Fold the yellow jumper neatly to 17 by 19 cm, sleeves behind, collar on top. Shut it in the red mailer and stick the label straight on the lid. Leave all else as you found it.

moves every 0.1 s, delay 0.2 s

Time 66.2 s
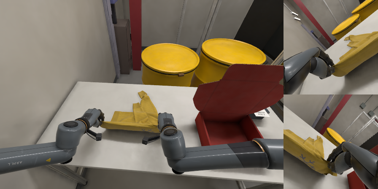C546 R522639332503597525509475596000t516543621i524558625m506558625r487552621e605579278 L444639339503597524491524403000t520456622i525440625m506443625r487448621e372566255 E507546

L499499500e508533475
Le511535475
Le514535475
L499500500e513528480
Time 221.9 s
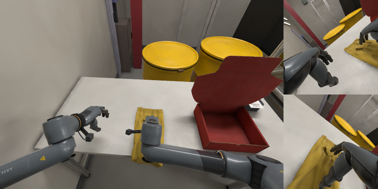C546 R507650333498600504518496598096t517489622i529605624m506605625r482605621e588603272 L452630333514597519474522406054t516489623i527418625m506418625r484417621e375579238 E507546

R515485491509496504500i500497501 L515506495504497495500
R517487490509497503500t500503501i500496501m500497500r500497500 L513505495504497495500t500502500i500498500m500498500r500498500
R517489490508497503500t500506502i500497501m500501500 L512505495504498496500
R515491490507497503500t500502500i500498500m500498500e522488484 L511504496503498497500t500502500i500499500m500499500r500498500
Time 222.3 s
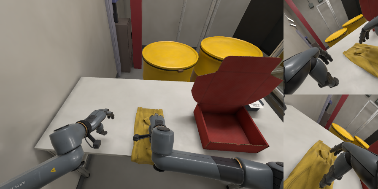C546 R513644330493598517513484598093t517492623i529601625m506602625r483601621e598600265 L459633331520595525479530407060t516491623i527415625m506415625r484416621e381590232 E507546

R513493492505498502500t500503501i500499500m500499500r500499500 L509503497502498497500
R509495495503499501500t500508502i500495501m500496500 L506502498
R504498498501499501500t500501500i500501500m500500499 L503502499501500499500
Rt500507501i500498501m500498500
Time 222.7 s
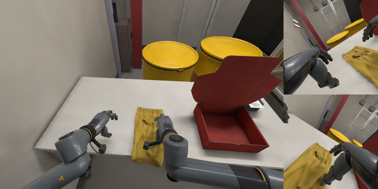C546 R518640327489596525510476597086t517496625i528598625m506600625r483600621e606596259 L463634330523593529483533407062t516493624i527414625m506414625r484414621e385595228 E507546

Rt500511501i500495501m500497500
Rt500516501i499491501m500496501
B495500500
Rt500487498i501508498m500502500 B483500500
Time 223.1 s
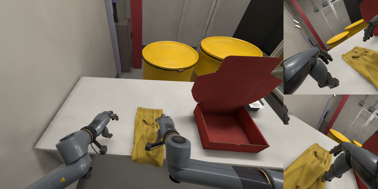C546 R518640327488596525510476597070t517508626i528593627m506597625r483600621e606596258 L463634330523593530483534408062t516493624i527414625m506414625r484414621e386596227 E507546

Rt500482498i501509498 B469500500
R499497495 B461500501
L499497495 B463500501
Rm500501500 B475500501
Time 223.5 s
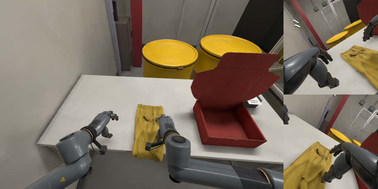C546 R518640326488596525510476597086t517496624i528599625m506598625r483600621e606596258 L463634329523593529483534408062t516493624i527414625m506414625r484414621e385596227 E507546

hold
hold
hold
hold
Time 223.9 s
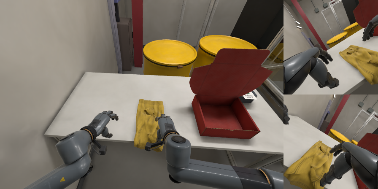C546 R518640327488596525510476597088t517494624i528599625m506599625r483600621e606596258 L463634330523593530483534408062t516493624i527414625m506414625r484414621e385596227 E507546

R500498496501500500500
R500498497
hold
hold
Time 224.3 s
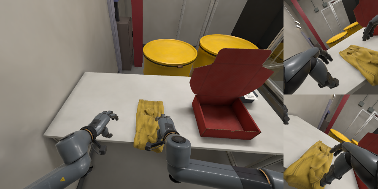C545 R518640327488596526510476596088t517494624i528599625m506599625r483600621e607596259 L463634330523592530483534408062t516493624i527414625m506414625r484414621e386596228 E507546

hold
hold
R502500493503499501500 L500500494503500499500i500499500m500499500
R503501487506499501500i500499500r500499500 L501502489505500498500r500499500
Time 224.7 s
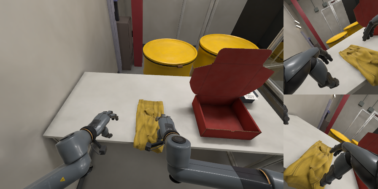C546 R518640327488596525510476597088t517494624i528599625m506599625r483600621e606596258 L463634330523593530483534408062t516493624i527414625m506414625r484414621e385596227 E507546

R505502483509499502500t500503501i500498501m500499500 L502504485507500497500i500499500
R506502480510498502500t500500499i500499500 L502504483508501496500t501502500i500498500m500498500r500498500
R506504478511497503500t500502500i500499500r500499500 L502505481510501495500
R506505477512497503500t500507501i500496500m500498500e510494477 L502507480511500495500i500498500m500498500r500498500
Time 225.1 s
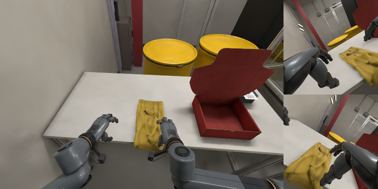C546 R520640320485592536508465593086t517496624i528598625m506599625r483599621e610595250 L464635324528588538484543411064t516493624i527413625m506413625r484413621e392597214 E507546

R506506476513497503500t499500500i500501500m500499500e509494478 L502508479511500495500
R507506476514497503500t500504501i500498501m500498500r500499500e507495479 L503509479511501495500t500502500i500498500m500498500r500498500
R507508477515497504500t500497499i500501500m500500499e505496482 L504511480512501494500
R506510479516497504500t500499500i500499500m500499500r500499500e503497486 L504513482513501494500t500503500i500498500m500498500r500498500
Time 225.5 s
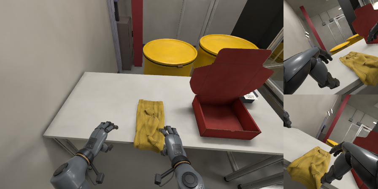C546 R523642311480583553507448585082t517498625i528597625m506597625r483598621e614593240 L465638316534579551486558420067t517495624i527411625m506411625r484411621e417598190 E507546

R506510483516496504500t500497499i500502499e501500491 L505513485514502494500t500502500e556496489
R505511487516496504500t500501500i500501500r500499500e499503496 L506513488514502493500t500502500i500498500m500498500r500498500e531500499
R504511492516496503500t500507501i500498501m500497500 L507514493513502494500e516506504
R502511496515496502500t500499500i500500499m500499500 L508514496513502495500t500502500i500498500m500498500r500498500e506510509
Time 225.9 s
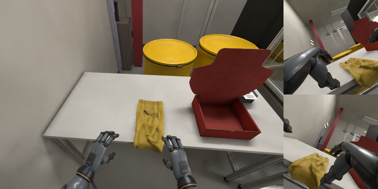C546 R525645304473566570506429570083t517497624i528597625m506596625r483597621e614593236 L467643309542563565491574434072t517497624i528409625m506409625r483409621e442597183 E507546

R502512498514497501500t500505501i500496500m500498500 L509514498512502496500e498513511
R503513499513497501500t500510501i500494500m500497500 L509515499511503497500t500502500i500498500m500498500r500498500e493514513
R502514500512497500500t500497499i500501500m500502500 L509516500511503498500i500499500r500499500e490516515
R502515500511497500500t500494498 L509517500511503498500t500502500i500498500m500498500r500498500e488516517
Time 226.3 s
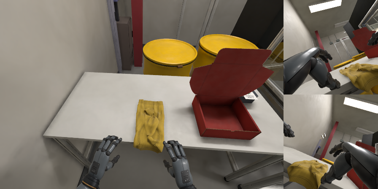C546 R526650302467549581505415553074t517503625i528593625m506594625r483597621e611597238 L471648308548547574494586449076t517499624i528407625m506407625r483407621e443602188 E507546

R502517500511497500500 L509517501510503498500t500501500i500499500r500499500e487517519
R502517501511497500500 L509517501510503498500t500501500i500499500r500498500e486517521
R502517502511498500500 L510517501510503498500t500501500i500499500m500499500r500499500e487517523
R501517502510498500500 L510517502509503498500m500499500r500499500e487516524
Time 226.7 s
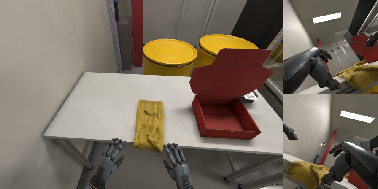C546 R527656303464534587503407538082t517497623i528596625m506597625r483597621e606603240 L475655308552533579496593464079t517501624i528406625m506406625r483405621e438609196 E507546

R501516503509498500500 L509516503508503498500t500501500i500499500e488515525
R501515503509498500500 L508515503508502499500t500501500i500499500m500499500r500499500e489514526
R501515503508498500500 L508514503507502499500m500499500e493513525
R501514503507499500500 L508513503506502499500t500501500i500499500r500499500e496512524
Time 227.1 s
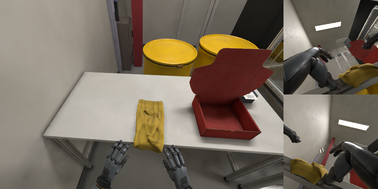C546 R527663304461521590502403524083t517497623i528596625m506597625r483597621e598609243 L479661309556520581497597477081t517502623i528405625m506405625r483405621e434616207 E507546

R501512503506499500500 L507511503506502499500m500499500e498510522
R501510502504499499500 L505509503505502499500e498508519
R500505501502499499500 L503506502e499504511
R500502500501500500500 L501502501e499501503
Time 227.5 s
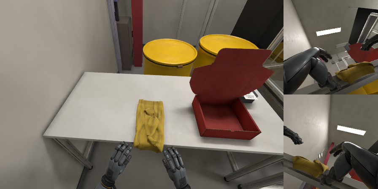C546 R527668305459512590501401514083t517497623i528596625m506597625r483597621e592614245 L482666310558512581499599486083t516503623i528404625m506404625r483404621e432620216 E507546

hold
hold
L500500500
R499500502 L501500502
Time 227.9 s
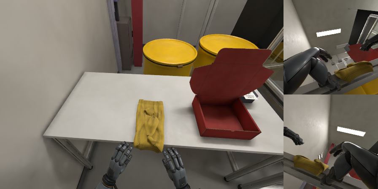C546 R527668305459511590502401513083t517497623i528596625m506597625r483597621e591614245 L482666311558512580499599487083t516503623i528404625m506404625r483404621e432621217 E507546

R498500505 L503500503
R497500506 L503500504e498501504
R497500505 L503500504e497501505
R497500505 L503500504e498501504
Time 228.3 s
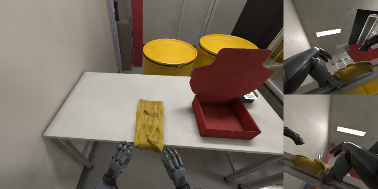C546 R527668306459512590502401513083t517497623i528596625m506597625r483597621e590614246 L483666312558512580499599486083t516503623i528404625m506404625r483404621e432621218 E507546

R498500505 L503500504e499501504
R498500505 L503500504e499501504
R497500505 L504500504e499501504
R497500505 L504500504e499501504
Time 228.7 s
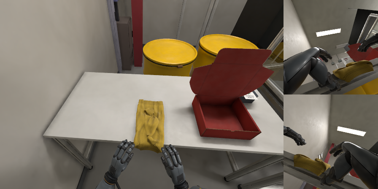C546 R526668308459512590502401513083t517497623i528596625m506597625r483597621e589615247 L484666314558512580499599486083t516503623i528404625m506404625r483404621e432622220 E507546

R497500505 L503499504e499501504
R497500505 L503500504e499501503
R498500505 L503500504e499501504
R498500505 L503500504e499501504
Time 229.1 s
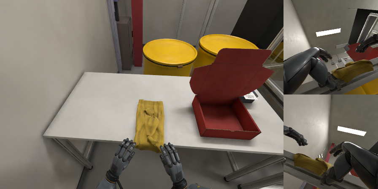C546 R524668311459512590502401513083t517497623i528596625m506597625r483597621e588615248 L486666315558512580499599487083t516503623i528404625m506404625r483404621e431622222 E507546

R497500505 L503500505e499501504
R497501505 L504500505e499501504
R497500505 L504499504e499500504
R497500505 L503499504e499500504
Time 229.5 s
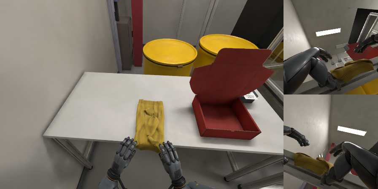C546 R523668313459512590502401513083t517497623i528596625m506597625r483597621e587615249 L487666317558512580499599486083t516503623i528404625m506404625r483404621e431623224 E507546

R497500505 L503500504e499501504
R497500505 L503500504e498501504
R498500505 L503500504e498501504
R498500505499500500500 L503500504e498500505
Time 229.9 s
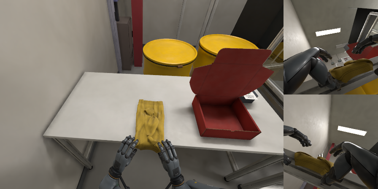C546 R522668315459512590501401513083t517497623i528596625m506597625r483597621e586616250 L489666319558512580499599486083t516503623i528404625m506404625r483404621e430623226 E507546

R497500505 L503500504e498500504
R497500504 L503499504e499500503
R498500503t500501500i500499500m500499500r500499500 L502499503t500499500i500501500m500501500e500500501
L501498501r500501500e500499499
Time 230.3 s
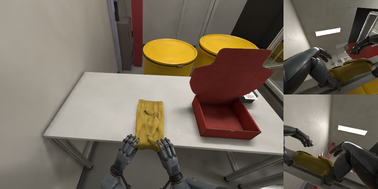C546 R521669317459512590502401514083t517497623i528596625m506597625r483597621e585616251 L490666321558512580499599486083t516503623i528404625m506404625r483404621e430623228 E507546

R500498500t500502500i500498500m500497500r500497500 L501497500i500501500m500501500r500502500e499499498
R500496499t500505501i500499500m500499500r501494500 L500496500t500494501i500503500m500502500
R500495499t500502500i500501500m500499500r500499500 L500495500t500497500m500503500r500503500
R500494500t500502500i500501500r500497500 L500495500t500496500m500501500r500505500
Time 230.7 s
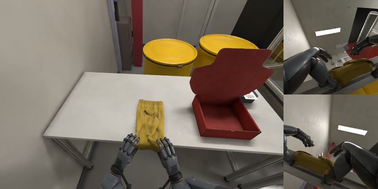C546 R521668318459512590501401514079t517499623i528594625m506595625r483594621e585616251 L490665321558512580499599486080t517502624i528405625m506405625r483405621e430623227 E507546

R500494500t500507500i500497500m500498500r500497500 L500495500t500501500m500501500r500501500
R500494499t500502500i500497500m500496500r500497500 L500495500499500500500t500498500i500502500m500501500r500504500
R500494498i500497500r500499500 L500495500i500503500m500503500r500501500
R500494498499501500500t500501500i500501500m500499500r500498500 L499496499499500500500t500496500i500502500m500501500r500504500
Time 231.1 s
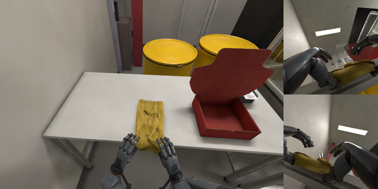C546 R521665317459513590501401514072t517504624i528593625m506593625r484590621e588614251 L490663321558512580499599486076t517499624i528408625m506406625r483408621e429623225 E507546

R500495497t500499500m500499500r500500499 L499496499t500501500r500501500
R500495497499500500500t500502500i500497500m500497500r500498500 L500497499499500500500t500501500i500501500m500501500r500503500
R499495496t500503500m500495500r500497500 L500497499t500495500i500504500m500502500r500504500
R500495497499500500500 L500497498499500500500t500496500m500504500r500502500
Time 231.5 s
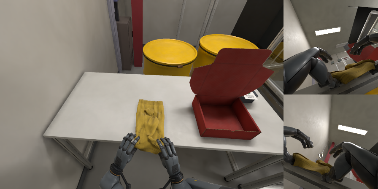C546 R521663316459514590501401516071t517504624i528593625m506591625r484589621e590613250 L490661321558513580498599485072t517497624i528410625m506408625r484411621e428622224 E507546

R500495497i500497500 L500497498m500505500
R500495497t500503500i500497500m500497500r500498500 L500496499499500500500t500497500i500503500m500505500r500501500
R500495498499500500500i500496500r500498500 L500495499498500500500t500499500i500501500m500501500r500504500
R499495500498500500500t500504500i500496500m500497500r500497500 L500496500t500494500i500504500m500501500r500505500
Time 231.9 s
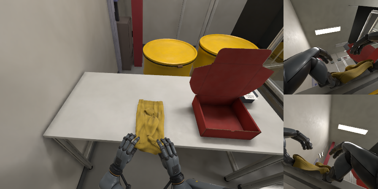C546 R521661315459515590501401517064t517507624i527588625m506586625r484586621e593612250 L490660320558515580498599483064t517493624i527414625m506413625r484414621e427621222 E507546

R500495500498500501500i500496500 L499496500498500500500t500497500m500503500r500502500
R500494501498500501500t500503500i500496500m500497500r500497500 L500496501t500496500i500504500m500505500r500502500
R500495501498500500500i500499500m500499500r500495500 L500496501498500501500m500502500r500504500
R500496501498500500500t500507500i500497500m500497500r500495500 L500497501t500493500i500505500m500502500r500505500
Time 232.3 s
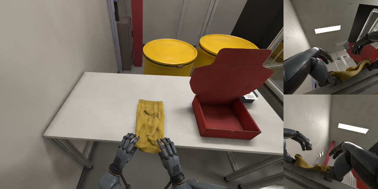C546 R521659315459517590502402520056t517510624i527583625m506583625r484583621e595610249 L490658320558517579498598480056t517489624i527417625m506416625r484418621e426620220 E507546

R500496501t499500500i500500499m500499500r500498500 L500497501498500500500t500501500i500501500r500502500
R500497502499500500500t500504500i500497500m500498500r500497500 L500497501t500497500i500503500m500503500r500504500
R500497502498500500500t500501500m500498500r500499500 L500498502498499500500t500500499i500501500m500502500r500499500
R501497503i500499500m500499500r500497500 L500498502t500499500m500501500r500502500
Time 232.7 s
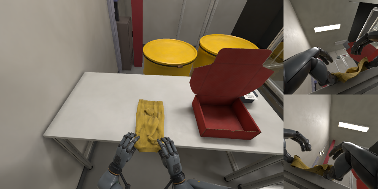C546 R521657315459520589502403522051t517513624i527582624m506581625r485579621e597609249 L490657321558520579498597478051t517487624i527420625m506418625r485422621e426620218 E507546

R501498503498500500500t500507499i500495499m500497499r500497500 L500498502498500500500t500494500i500504500m500502500r500503500
R500498504t500499500i500499500m500499500r500499500 L500499503t499500500i500501500m500501500r500501500
R500499504499499501500t500505500i500497500m500498500r500497500 L500499503499500500500t500495500i500503500m500502500r500503500
R500499503499500501500t500499500r500501500 L500499502499500500500t500501500i500499500m500503500r500499500
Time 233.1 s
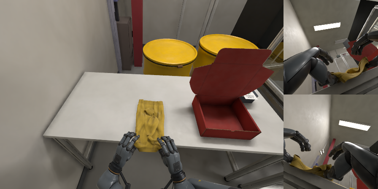C546 R521656317459522589502403525043t517518623i526578624m506579624r485576621e598608249 L490656322558522579498597475045t517483624i526423625m506420625r485424621e426620218 E507546

R501500501499500500500t500505500i500497500r500497500 Li500499500r500499500
Rt500498500i500499500m500499500r500502500 L500500500t500501500i500499500
R500500500
Ri500501500
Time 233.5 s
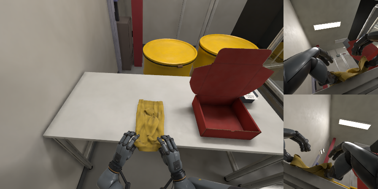C546 R521656317459523588503404526041t517519624i526576625m506578624r485575621e598608250 L490656323558522578498597474044t517483624i526423625m506423625r485424621e426620218 E507546

Rt500499500
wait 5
R500501500t500501500r500496500 L500502500t500499500i500501500r500503500
R500502500t500505500i500497500m500499500r501494500 L500503500499500500500t500494500i500503500m500502500r500505500
R500503500t500502500i500498500m500498500r500498500 L500503500t500498500i500502500r500502500
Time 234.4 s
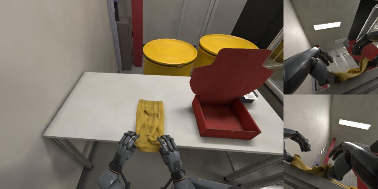C546 R521656318459523588503404526043t517517624i526577625m506577624r485577621e598608250 L490656323558522578498597474044t517483624i526423625m506423625r485423621e426620218 E507546

R500503500t500505500i500495500m500495500r500496500 L500503500t500495500i500505500m500505500r500504500
R500503499499500500500t500504500i500495500m500495500r500498500 L500503500t500497500i500505500m500505500
R499503499t500504500m500495500r500495500 L501503500i500502500m500501500r500504500
R499503500t500504500i500496500m500495500 L501503500499500501500t501491498i500504499m500502499r500504500
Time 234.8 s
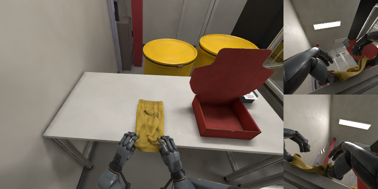C546 R521658318459523588503404526036t517521624i526573625m506574624r485572621e597608250 L490658323558523578498596473036t517479624i526427625m506427625r485428621e426620218 E507546

R500502500i500499500m500499500r500496500 L500503500t500496500i500505500m500505500r500504500
R500502500t500508498i500496499m500498499r500496500 Lt500496500m500505500r500503500
R500502500t500503500i500496500m500496500r500496500 L500502500t499499501m500504501r500504500
R500502500499500500500t500504500 L500502500t500497500i500504500m500505500
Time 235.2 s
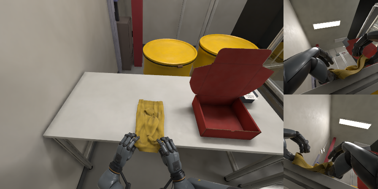C546 R521659317459524588503404527028t517525624i526569625m506570624r486567621e597609250 L490659323558524578497596473025t517473623i525432624m506431624r486433621e426620218 E507546

R500502500i500497501m500496501r500496500 L500502500499500500500i500502500m500501500r500505500
Rt500503500i500496500m500495500 L500502499t501492498i500505499m500503499r500505500
R499501500t500503500i500495500m500495500r500496500 Lt500496500i500504500m500505500
Rt500504500i500495500m500495500r500497500 L500501500i500505500m500505500r500503500
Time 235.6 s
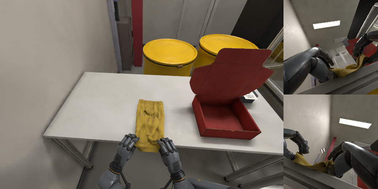C546 R521660317459524588503404528019t517529623i525565625m506565625r486563621e597609250 L490660323558525578497596472019t517471623i525435625m506435625r486437621e427620218 E507546

R500501500i500495500m500495500r500496500 L500501500499500500500t499499501m500504500r500504500
R501501500499500500500t500504500i500496500m500496500 L500501500t500497500i500504500m500505500r500503500
Rt500504500i499494500m500495500r500495500 Lt500496500i500505500m500505500r500505500
Rt500504500i499495500m500495500r500495500 Lt500496500i500505500m500505500r500505500
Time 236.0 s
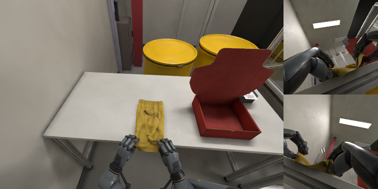C546 R521660317459524588503404528009t517533623i525559625m506559625r486559621e596609249 L490661322558526578497596471010t517467624i525440625m506440624r486442621e427620218 E507546

Rt500504500i499494500m500495500r500495500 Lt500496500i500505500m500505500r500505500
Rt500504500i499494499m500494500r501494500 Lt500496500i499505500m500505500r501506500
Rt500506500i499493499m500494500r501494500 Lt500495500i499506500m500505500r501506500
Rt500505499m500494499 Lt500494500i499507499m500506500
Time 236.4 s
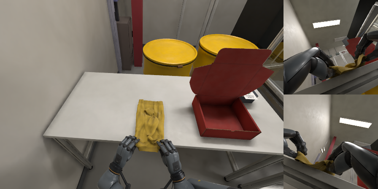C546 R521660317459525588503404529002t517536624i524554625m506554625r487553621e596609249 L490661322558526578497596471001t517463624i524445625m506446625r487447621e427620218 E507546

Rt500510497i499494498m500497498 Lt500496499i500504499m500502499
Rt501516495i499490497m500494497 Lt501488497i499507498m500505498
Rt502521493i499488495m500493496 Lt502482494i499511496m500507496
Lt502479493i499513495
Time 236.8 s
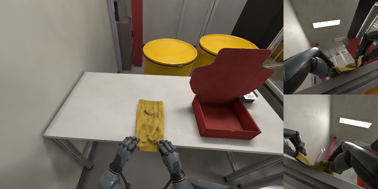C546 R521660317459525588503404529000t517535625i524552625m506552626r487548621e597609250 L490661322558526578497596471000t516464625i524447626m506448626r487453621e427620218 E507546

hold
hold
Lm500507497
L500500500499500500500
R500498499498500500500 L500497499497501500500
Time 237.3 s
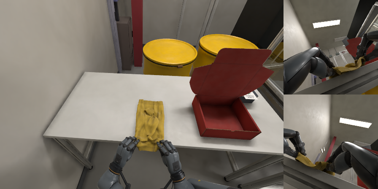C546 R521660317459525588503404529000t516534625i524550625m506552626r487548621e597609249 L490661322558526578497596471000t516464625i524449625m506449626r487453621e427620218 E507546

R500495498495500501500 L499495498496501500500
R500493497494500501500 L498493497494500500500
R501492496493500501500 L498492496493500501500
R502491496492500501500 L498490495492500501500
